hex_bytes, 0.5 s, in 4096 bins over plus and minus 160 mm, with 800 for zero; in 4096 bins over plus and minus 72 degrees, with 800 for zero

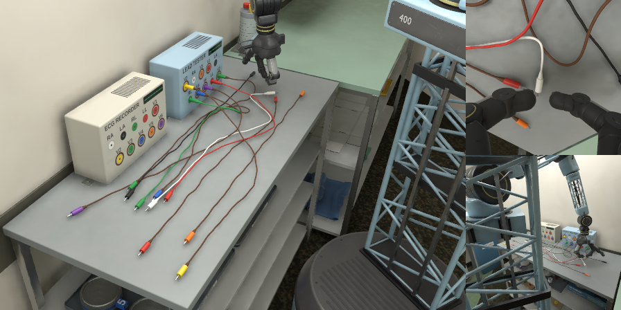R 143 729 1497, 10 99 8, -34 -5 94, 16, tips 0 -21 158, 30 125 156, 0 18 160, -30 124 157. Base. Camera 790, 2 57 82, 100 -4 0

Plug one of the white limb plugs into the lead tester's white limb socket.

84D7D5A78800800800E44800800800800800800800800800800800800800800800
